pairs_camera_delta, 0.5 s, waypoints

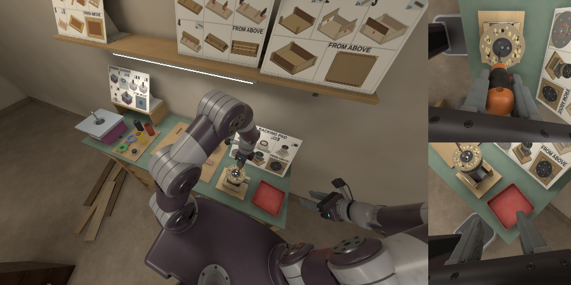R 383 228 581, -29 10 95, 87 -39 31, 50. L 142 103 741, 0 60 80, 58 -65 49, 33. Base. Camera 977, 0 -61 -80

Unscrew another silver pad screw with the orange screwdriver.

R: position x=+0 y=+0 z=+0 | L: position x=+0 y=+1 z=+0 rotation rx=-0.5 ry=-37.7 rz=-50.3 grip=-33 | base forward=+0 left=-1 turn_left=+0.0
